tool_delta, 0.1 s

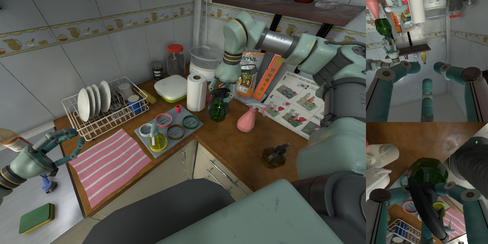R 165 371 470, 0 100 0, -54 0 -84, 32, tips 0 -25 147, 20 11 146, -21 11 146. L -353 372 263, 61 0 79, -73 38 57, 26, tips 0 21 146, 18 -11 147, -18 -10 146. Base. Head -22 49. Camera 671, 0 75 66, 100 0 0

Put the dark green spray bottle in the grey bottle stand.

R499500499500500500485t500518492i482489491m520485488 L500501500500500500501t500500500i500499500m499500500 B504505500
